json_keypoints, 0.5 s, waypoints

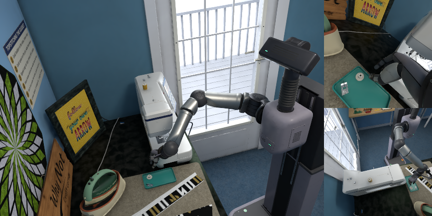R 613 -266 100, 37 0 -93, 2 -100 0, 9, tips 12 24 105, 13 54 105, 5 36 62, -8 34 56. Base. Camera 837 703 1127, -26 -78 -57, -92 37 -10
{"arm": {"points": [569.4, -266.4, 211.6, 613.2, -251.5, 99.9, 613.7, -280.7, 100.0], "thumb": [12.5, 23.5, 104.5], "index": [12.8, 54.5, 105.3], "middle": [5.5, 36.2, 62.4], "ring": [-8.2, 33.9, 55.7]}, "base": [0.0, 0.0, 0.000]}

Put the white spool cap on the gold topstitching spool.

{"arm": {"points": [572.7, -265.2, 180.7, 617.1, -250.3, 69.3, 617.7, -279.3, 69.4], "thumb": [12.1, 24.0, 105.0], "index": [12.2, 54.8, 105.7], "middle": [5.4, 36.4, 62.6], "ring": [-8.2, 33.9, 55.8]}}
